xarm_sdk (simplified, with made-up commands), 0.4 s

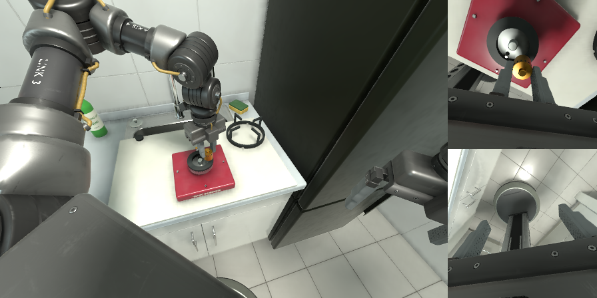R 356 -153 273, 0 0 -100, 0 -100 0, 110. L 437 267 145, 0 0 -100, 89 -45 0, 29. Base. Head 28 47. Camera 120 39 562, 61 32 -73, 47 -88 0
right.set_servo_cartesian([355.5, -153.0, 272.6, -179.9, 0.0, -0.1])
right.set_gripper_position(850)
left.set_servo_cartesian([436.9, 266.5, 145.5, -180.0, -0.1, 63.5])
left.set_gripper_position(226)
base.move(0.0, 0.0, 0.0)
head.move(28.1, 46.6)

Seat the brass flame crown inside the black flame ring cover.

right.set_servo_cartesian([355.8, -153.6, 272.3, -179.9, -0.1, -0.1])
left.set_servo_cartesian([425.9, 293.5, 142.0, -179.7, -0.3, 63.4])
left.set_gripper_position(0)
head.move(28.0, 46.6)
